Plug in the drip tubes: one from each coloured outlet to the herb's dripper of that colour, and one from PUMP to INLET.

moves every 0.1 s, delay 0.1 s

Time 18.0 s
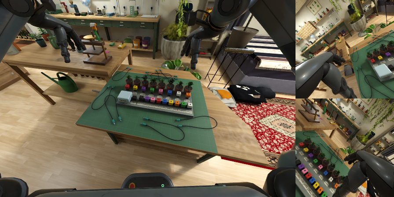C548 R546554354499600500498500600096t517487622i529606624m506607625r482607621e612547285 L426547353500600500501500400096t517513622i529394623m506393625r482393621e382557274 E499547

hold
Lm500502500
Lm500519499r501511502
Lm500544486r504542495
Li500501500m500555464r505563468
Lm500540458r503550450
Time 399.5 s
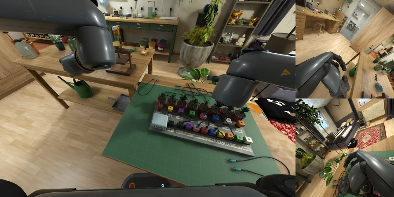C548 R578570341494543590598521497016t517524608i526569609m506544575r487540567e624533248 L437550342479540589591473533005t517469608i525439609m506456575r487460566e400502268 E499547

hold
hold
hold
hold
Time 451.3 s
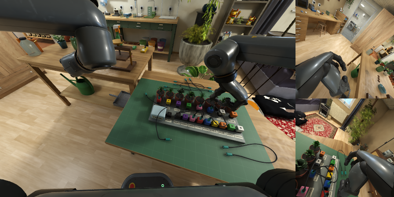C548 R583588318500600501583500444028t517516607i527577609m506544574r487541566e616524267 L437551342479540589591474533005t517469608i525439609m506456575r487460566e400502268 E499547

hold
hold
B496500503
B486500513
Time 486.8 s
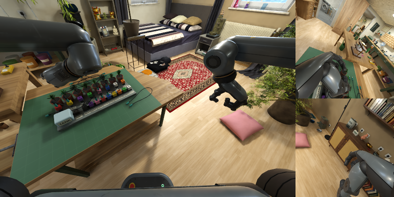C548 R583589318501600501583500444028t517516607i527577609m506544574r487541566e616524267 L412558338451539578576475560005t518469607i525438609m506456575r487460567e391510264 E499547

L514481494500511500500
L508490497500506500500
hold
L500500501
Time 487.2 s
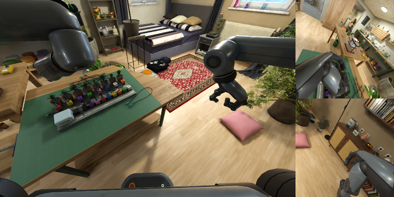C548 R583588318501600501583500444028t517516607i527577609m506544574r487541566e616524267 L417551336463539584584475549005t518469607i525438609m506456575r487460567e390510261 E499547

hold
L499500500t499503500i500497500
L496502501496502498500
L492506504492504496500t500503500
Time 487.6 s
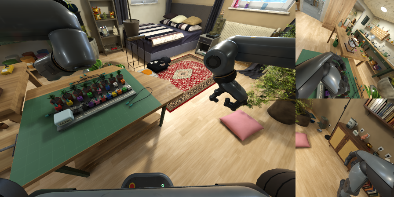C548 R583589318501600501583500444028t517516607i527577609m506544574r487541566e616524267 L417551337463540584584475549007t517470607i525437609m506456575r487460567e389511260 E499547

L488509506489506495500t500501500
L485511506487508494500
L484512506486510494500
L484512505486511495500
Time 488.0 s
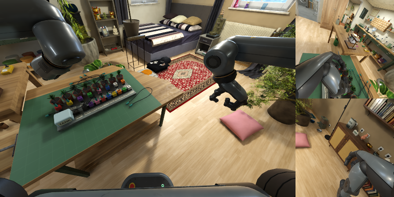C548 R583589318501600501583500444028t517516607i527577609m506544574r487541566e616524267 L412556339475557578586477545010t517472607i526435609m506456575r487460567e384516254 E499547

L483513504487512496500
L482514504487513497500
L482514504488514498500
L481513504489514499500
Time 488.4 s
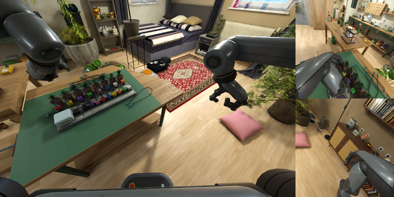C548 R583589318501600501583500444028t517516607i527577609m506544574r487541566e616524267 L406562341493573568592480532010t517472607i526435609m506456575r487460567e380523247 E499547

L481514503489514500500
L481514502489515500500
L480515501490516501500
L478515501491516503500
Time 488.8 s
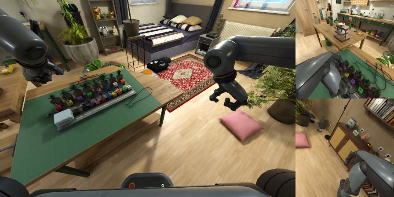C548 R583589318501600501583500444028t517516607i527577609m506544574r487541566e616524267 L398569342507583555597483514010t517472607i526435609m506456575r487460567e377528241 E499547

L478515501492516504500
L478515500492516505500
L478516499492516505500
L478516499492515506500
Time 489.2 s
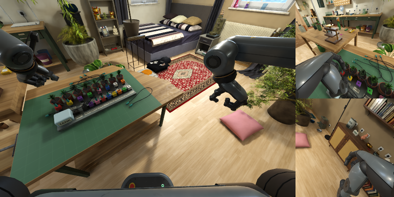C548 R583589318501600501583500444028t517516607i527577609m506544574r487541566e616524267 L389576342513590541599489492010t517472607i526435609m506456575r487460567e376532235 E499547

L477516499493515507500e498511492
L477516499493515507500
L478515498493515507500
L477516497493515508500
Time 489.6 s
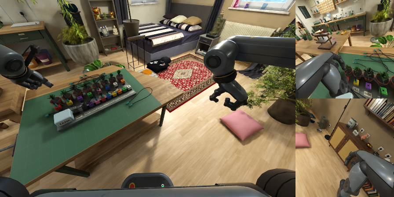C548 R583588318501600501583500444028t517516607i527577609m506544574r487541566e616524267 L380582341513595529596495472010t517472607i526435609m506456575r487460567e376535233 E499547

L477516497494515509500
L477516497494515509500
L477516496494515509500
L477516496494514509500
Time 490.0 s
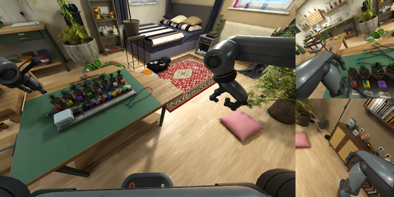C548 R583588318501600501583500444028t517516607i527577609m506544574r487541566e616524267 L370589340506598517587503451010t517472607i526435609m506456575r487460567e375537230 E499547

L477516496493514510500
L477516496493514510500
L478519496493514510500
L479523496493514509500e501494502
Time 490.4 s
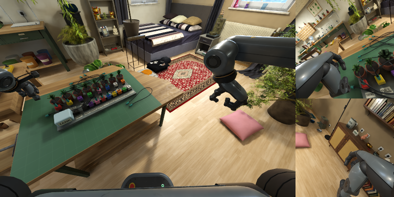C548 R583588318501600501583500444028t517516607i527577609m506544574r487541566e616524267 L358598337493600506571509431010t517472607i526435609m506456575r487460567e376537229 E499547

L479530496492514509500e500493508
L480536496492514508500e500494512
L484533497494512507500e500494513
L488527497495509505500
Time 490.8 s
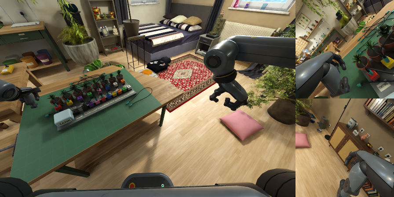C548 R583588318501600501583500444028t517516607i527577609m506544574r487541566e616524267 L348611336481598497554508416010t517472607i526435609m506456575r487460567e376535234 E499547

L493515498497505503500
hold
hold
hold
